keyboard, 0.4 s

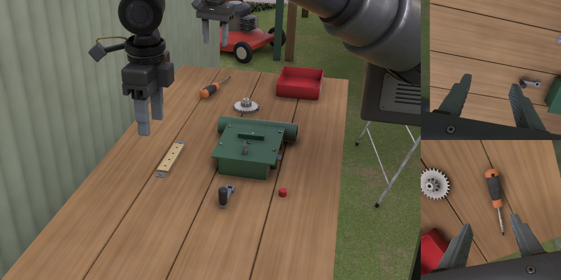R 11 538 1597, 0 100 0, -89 0 46, 54. L -114 438 848, 0 100 0, 28 0 96, 54. Base. Camera 721, -1 49 87, 100 1 0

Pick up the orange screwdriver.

R> a1 f42 w12 k1 e1 j1
